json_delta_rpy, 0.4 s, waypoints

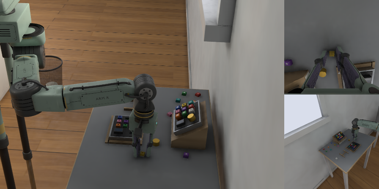R 655 -358 827, 0 1 -100, -96 27 0, 26. Base. Camera 603 -1417 1694, 4 85 -52, 100 -3 2

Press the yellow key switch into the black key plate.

{"arm": {"position": {"x": 0.0, "y": 0.1, "z": -0.4}, "grip": 0.08}, "base": {"forward": -0.1, "left": 0.0, "turn_left": 0.0}}
